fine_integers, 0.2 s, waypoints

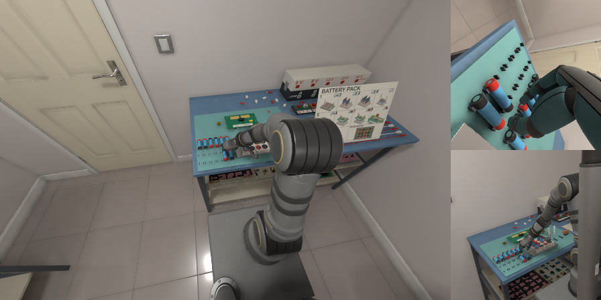R 452 46 68, 43 -8 -90, 12 99 -4, 12, tips 13 22 104, 13 57 105, 5 36 62. Base. Camera 13 145 651, 60 -11 -79, -18 -98 0
45249,4582,6770,1527,26909,-859,1218,1265,2183,10413,1291,5696,10529,509,3625,6186,0,0,0

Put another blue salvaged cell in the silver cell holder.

44488,6300,5388,-201,24845,-1770,1179,1265,2166,10414,1283,5698,10526,505,3635,6190,6,2,2
